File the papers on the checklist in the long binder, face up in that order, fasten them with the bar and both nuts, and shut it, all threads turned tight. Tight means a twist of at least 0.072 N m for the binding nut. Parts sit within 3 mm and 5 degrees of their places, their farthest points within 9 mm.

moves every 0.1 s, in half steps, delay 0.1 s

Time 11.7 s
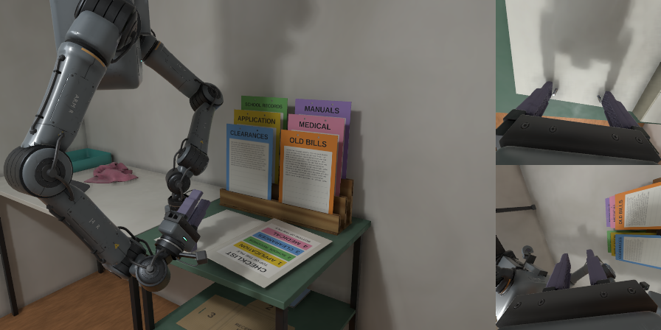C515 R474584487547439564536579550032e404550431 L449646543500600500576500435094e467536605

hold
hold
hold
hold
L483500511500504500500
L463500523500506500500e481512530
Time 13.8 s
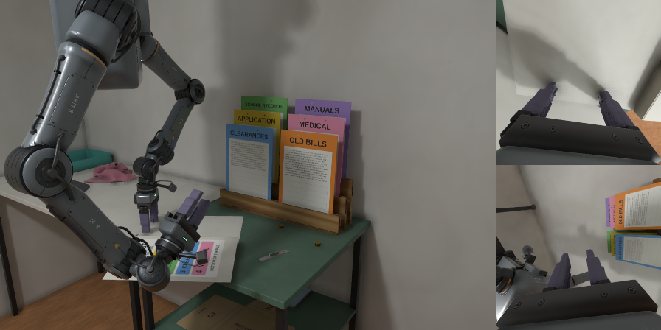C515 R474584487547439564536579550032e404550431 L415646583499600500487500401084e447533642

L511500557501542497500e482470540
L512500554499542498500e474472542
L510500551500540500500e471474540
L508500538499530498500e472478532
L506500526499520498500e474486524
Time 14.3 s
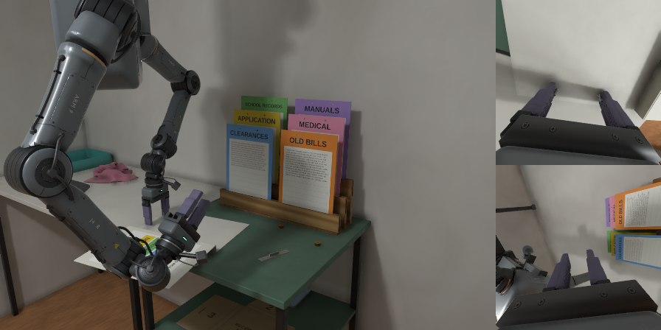C515 R474584487547439564536579550032e404550431 L418646598499600500450500414084e442525653

L502500513499510498500e484494513
hold
hold
L512500505500510500500e494496505
L523500511500520500500e488492511
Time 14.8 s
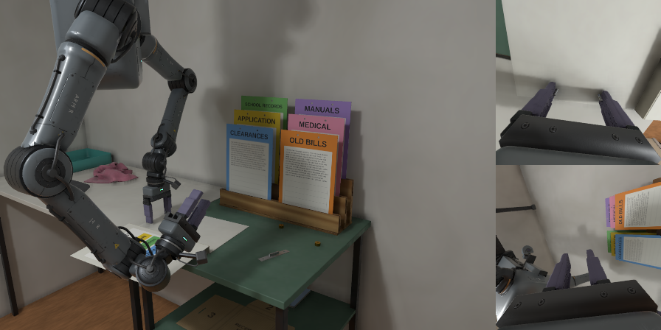C515 R474584487547439564536579550032e404550431 L418647600500600500443500418084e439523656

L536500518500530500500e485488514
L546498524499538498500e484486517
L552498527499542498500e486484516
L554498527499544498500e487486513
L556500521499544498500e488490511
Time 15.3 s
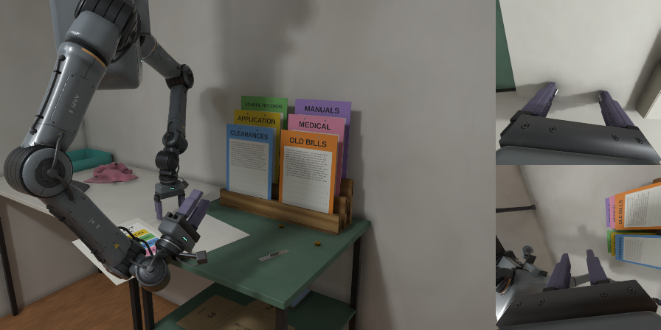C515 R474584487547439564536579550032e404550431 L430646606500600501419500442084e435520660

L557500520499542498500e490494507
L564498515499542498500e496498502
L569500508500544500500e505502497
L573500499500544500500e527504486
L580498493499544498500
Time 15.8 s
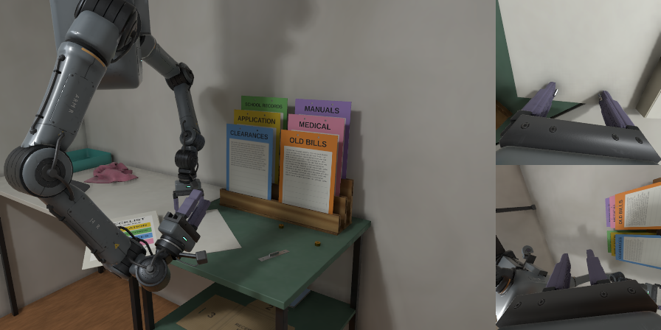C515 R474584487547439564536579550032e404550431 L449647610500600501401500486084e437520660

L583498492499544498500
L580500491498542501500
L581500483498542501500
L582498476499544498500
L581498470500544500500e565492451
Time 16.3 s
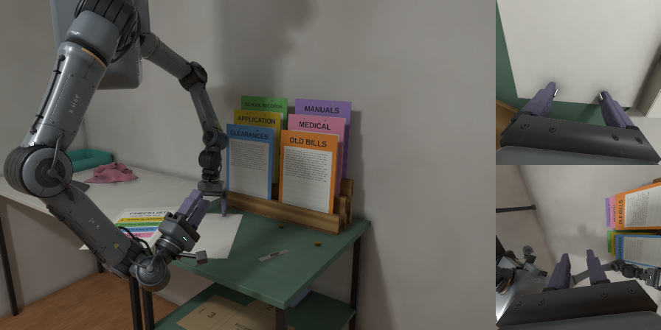C515 R474584487547439564536579550032e404550431 L470647606500600500403500525083e449519653

L582498467498544501500e568492443
L584498466498542501500e559492443
L574498469498538501500e559488439
L556500474498530501500e556480442
L540498482500520500511e544480453
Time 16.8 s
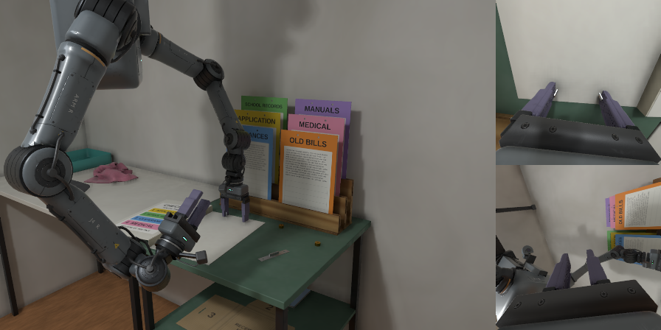C515 R474584487547439564536579550032e404550431 L492646598500600500421500561083e467517637

L521498492500510500500e524490472
hold
hold
hold
L500500500
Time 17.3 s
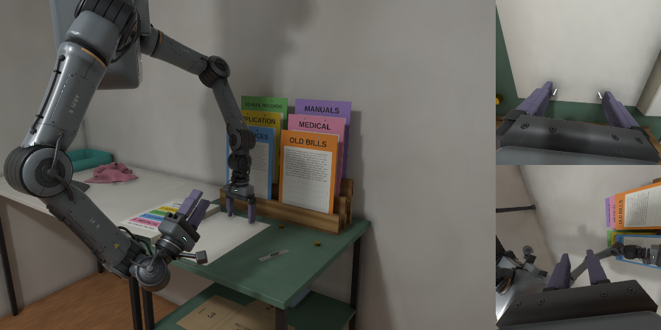C515 R474584487547439564536579550032e404550431 L496646596500600500425500566094e472514630

hold
hold
L500480500
L501456497
L506432486499490498500
L507416470496478497500
